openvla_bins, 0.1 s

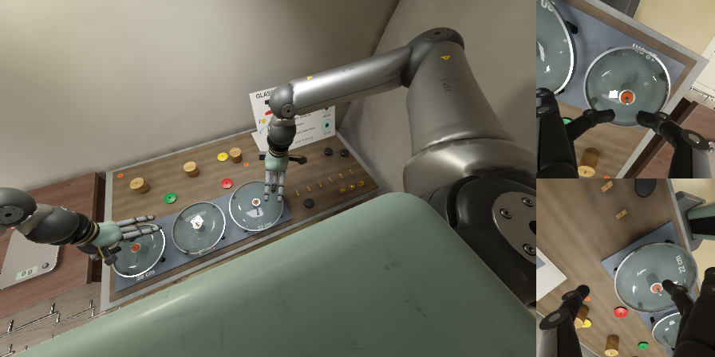R 22 -11 676, -6 51 86, -5 86 -51, 106, tips 0 -63 145, 23 103 129, 0 61 147, -23 103 129. L -459 215 580, -1 50 86, -74 58 -35, 27, tips 0 24 129, 23 -100 132, 0 -21 130, -23 -102 129. Base. Camera 734, 0 -51 -86

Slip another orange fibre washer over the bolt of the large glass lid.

117 118 137 128 131 129 185 128 129 128 128 128 128 128 126 128 128 128 128 128 124 121 128 128 128 56 128 128 128 128 128 128 128 128 128 128 128 128 128 128 128
